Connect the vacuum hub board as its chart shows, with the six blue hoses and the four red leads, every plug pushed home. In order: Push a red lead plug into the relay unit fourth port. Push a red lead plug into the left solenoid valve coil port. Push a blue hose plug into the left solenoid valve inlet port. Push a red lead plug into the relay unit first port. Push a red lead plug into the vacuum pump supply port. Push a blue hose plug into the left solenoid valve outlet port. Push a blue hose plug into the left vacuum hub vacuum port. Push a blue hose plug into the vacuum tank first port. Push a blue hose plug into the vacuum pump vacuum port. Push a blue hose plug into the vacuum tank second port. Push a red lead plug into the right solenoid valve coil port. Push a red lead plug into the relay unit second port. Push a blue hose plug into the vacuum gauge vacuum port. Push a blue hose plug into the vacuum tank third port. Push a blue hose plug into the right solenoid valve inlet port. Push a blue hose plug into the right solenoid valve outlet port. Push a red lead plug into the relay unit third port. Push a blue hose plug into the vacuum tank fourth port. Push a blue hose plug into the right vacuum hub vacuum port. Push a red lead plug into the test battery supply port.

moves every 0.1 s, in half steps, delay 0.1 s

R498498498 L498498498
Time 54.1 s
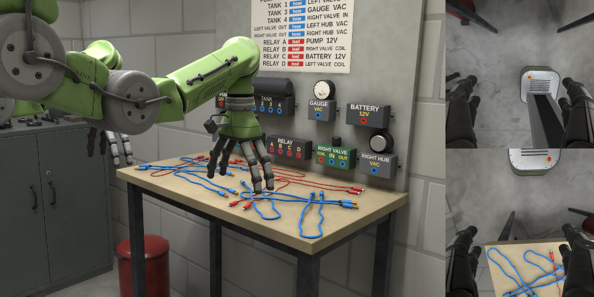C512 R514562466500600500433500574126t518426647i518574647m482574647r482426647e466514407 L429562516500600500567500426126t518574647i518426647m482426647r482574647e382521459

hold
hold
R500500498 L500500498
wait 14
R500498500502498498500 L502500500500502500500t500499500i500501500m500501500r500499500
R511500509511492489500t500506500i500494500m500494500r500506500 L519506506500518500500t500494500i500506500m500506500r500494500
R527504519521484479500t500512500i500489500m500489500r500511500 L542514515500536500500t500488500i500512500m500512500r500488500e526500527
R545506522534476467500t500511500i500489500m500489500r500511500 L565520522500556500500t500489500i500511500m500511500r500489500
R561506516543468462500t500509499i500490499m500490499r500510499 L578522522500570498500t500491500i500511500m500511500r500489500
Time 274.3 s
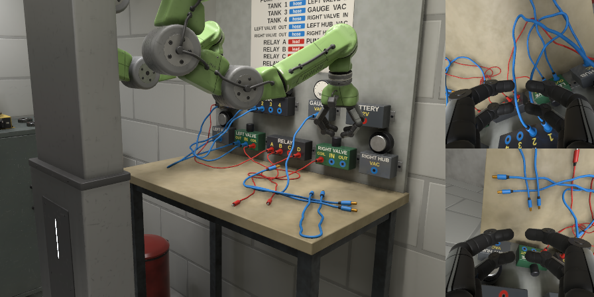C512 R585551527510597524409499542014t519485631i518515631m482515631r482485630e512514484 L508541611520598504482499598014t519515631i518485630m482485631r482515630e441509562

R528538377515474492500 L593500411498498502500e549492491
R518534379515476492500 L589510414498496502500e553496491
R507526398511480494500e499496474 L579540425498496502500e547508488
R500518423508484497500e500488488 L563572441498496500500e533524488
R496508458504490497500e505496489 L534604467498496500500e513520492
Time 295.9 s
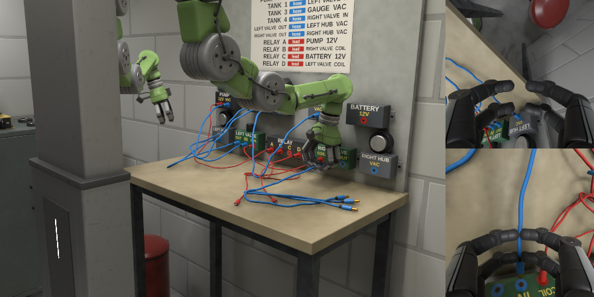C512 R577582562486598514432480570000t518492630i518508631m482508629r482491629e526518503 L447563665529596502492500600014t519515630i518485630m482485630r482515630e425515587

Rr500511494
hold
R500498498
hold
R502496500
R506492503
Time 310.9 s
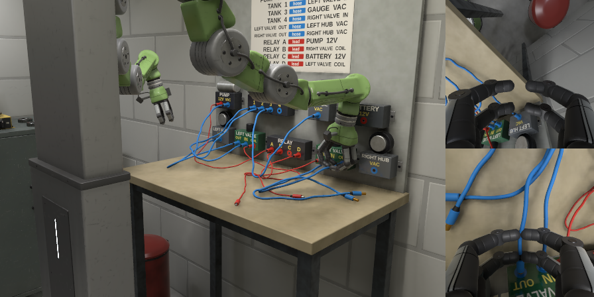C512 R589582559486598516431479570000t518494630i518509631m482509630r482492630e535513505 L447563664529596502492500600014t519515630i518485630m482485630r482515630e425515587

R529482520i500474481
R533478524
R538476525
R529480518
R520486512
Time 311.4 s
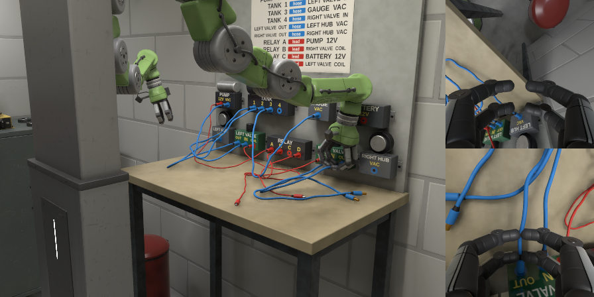C512 R589582560485598515432479570000t518494630i518509631m482509631r482492631e538511507 L447562664530596502492500600014t519515630i518485630m482485630r482515630e425515587

R508490503
R500494498
R497496496
hold
R500494498
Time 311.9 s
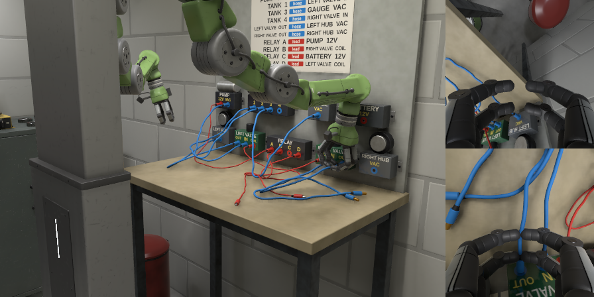C512 R589582560487598516431479570000t518494630i518509631m482509630r482491631e535513505 L448563665529596502492500600014t519515630i518485630m482485630r482515630e425515587

hold
hold
Re502506500
hold
hold
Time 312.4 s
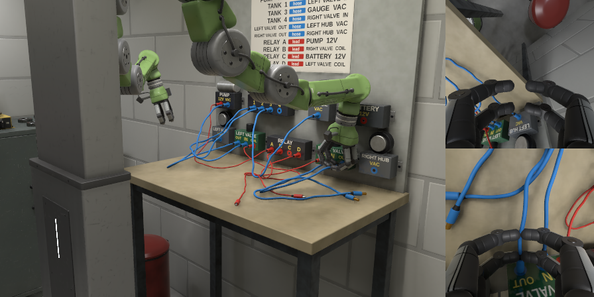C512 R589582560487598516431479569000t518494630i518509631m482509631r482492631e534514504 L447563665529596502492500600014t519515630i518485630m482485630r482515630e425516587

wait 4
Rt500514489i500477483m500479484r500521484
R497494496t500506495i500487492m500489492r500511492
R497492496t500495499i500501498m500501498r500498498
R497488494t500492500i500506500m500506500r500494500
R488468483t500492500i500507500m500507500r500494500
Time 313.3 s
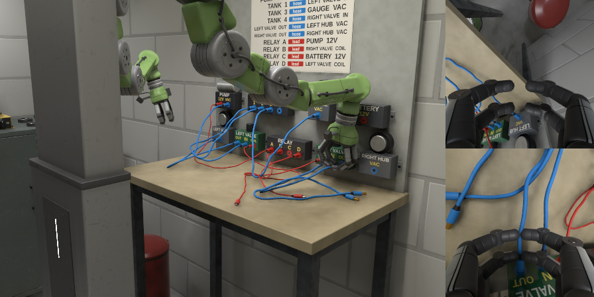C512 R589581560487598516431479570001t518492630i518509631m482509630r482490631e534514504 L447563665529596502492500600014t519515630i518485630m482485630r482515630e425516587

R476452469502496500500r500495501
R464454458500476500500t500499500i500502500m500502500r500498500
R459468453500454500500
R469486462498436500500
R483498476498424500500
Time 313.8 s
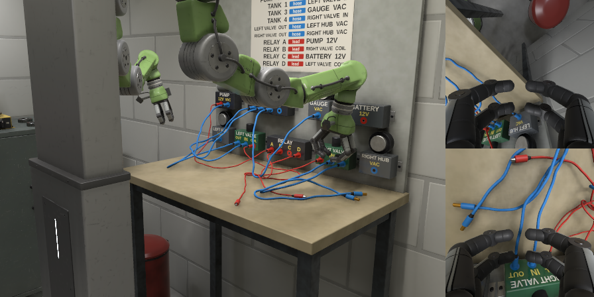C512 R583572552486598515421480558015t518485630i518515631m482515630r482485631e528515499 L447563664529596502492500600014t519515630i518485630m482485630r482515630e425516587

R490504485498418500500
R492504489498418498500
R490502489500418498500
R489502491500418498500
R487502492500418498500
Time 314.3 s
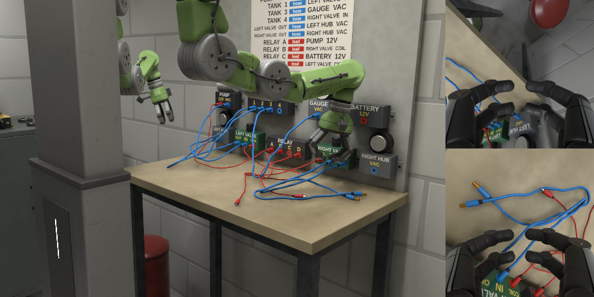C512 R580572548481598502402481493014t518485630i518515631m482515630r482485630e529510501 L448563665529596502492500600014t519515630i518485630m482485630r482515630e425516587

R485502492500420498500
R479504495502420498500
R475506493501418496500
R467506492503418496500e465494493 Le500502502
R463506493504420497500
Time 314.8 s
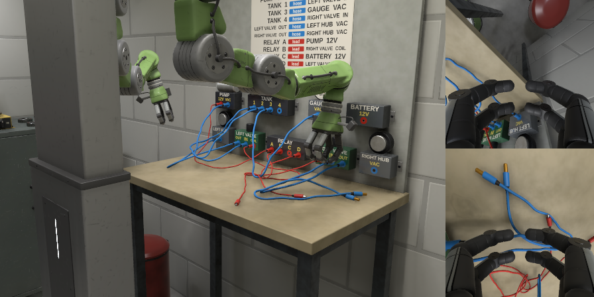C512 R576574546487599490431483429014t518485630i518515631m482515630r482485630e525508502 L447563665529596502492500600014t519515630i518485630m482485630r482515630e425516587

R455508492504420497500
R450508490504420497500
R444508489506420499500
R442510490506418501500
R438510488506418501500
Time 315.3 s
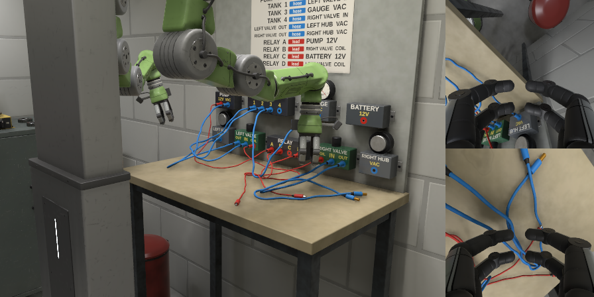C512 R565576544498599488495488401014t518485630i518515631m482515630r482485630e513508496 L447563665529596502492500600014t519515630i518485630m482485630r482515630e425516587

R436510488506420501500e448514456
R429510485506420503500e447518453
R423512482506422503500e449518448
R410512478507430505500e445512439
R402518473507440507500e447518434 Le500498502
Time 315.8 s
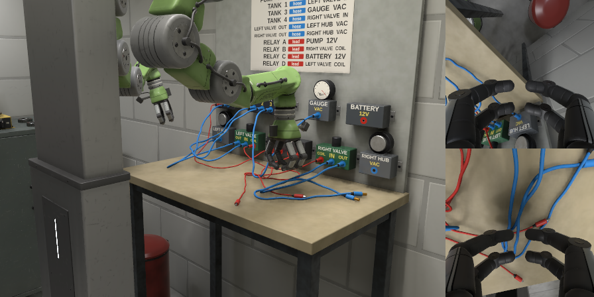C512 R547578541503600494563493422014t518485630i518515631m482515630r482485630e499512483 L447563665529596502492500600014t519515630i518485630m482485630r482515630e425517587

R418524473507464507500e458520443 Le500496500
R443530477
R470522488503500504500
hold
R500502498500500502500
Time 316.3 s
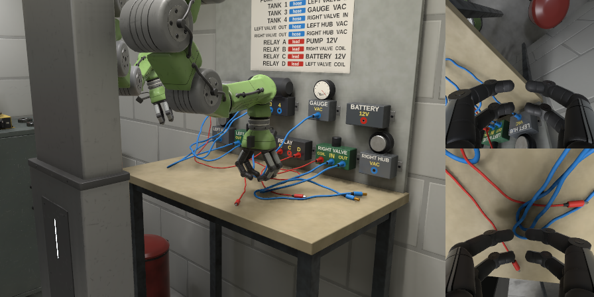C512 R529584536501600499582499443014t518485630i518515631m482515630r482485630e490515470 L447563664529596502492500600014t519515630i518485630m482485630r482515630e425516587

hold
hold
hold
hold
hold
